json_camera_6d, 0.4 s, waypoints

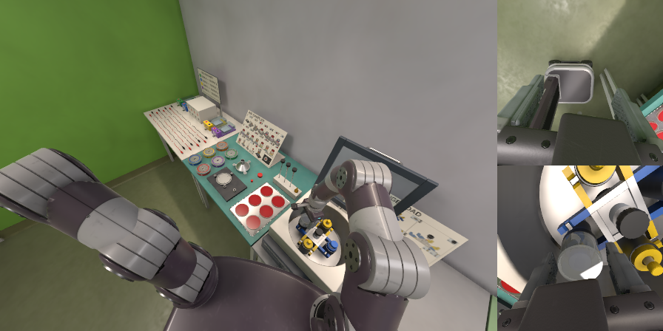R 281 261 804, 0 68 73, 25 71 -66, 68. L -425 306 624, -1 68 73, 43 -66 62, 94. Base. Camera 1732, 0 -68 -73
{"right": {"position": [0.281, 0.261, 0.804], "rotation": [0.968, -0.181, 0.171, 0.249, 0.706, -0.663], "gripper": 0.068}, "left": {"position": [-0.425, 0.306, 0.624], "rotation": [-0.903, -0.320, 0.286, 0.429, -0.659, 0.618], "gripper": 0.094}, "base": [0.000, 0.000, 0.000]}

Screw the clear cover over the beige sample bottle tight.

{"right": {"position": [0.281, 0.261, 0.804], "rotation": [0.466, -0.645, 0.605, 0.885, 0.338, -0.321], "gripper": 0.068}, "left": {"position": [-0.425, 0.306, 0.624], "rotation": [-0.903, -0.321, 0.285, 0.429, -0.659, 0.617], "gripper": 0.094}, "base": [0.000, 0.000, 0.000]}
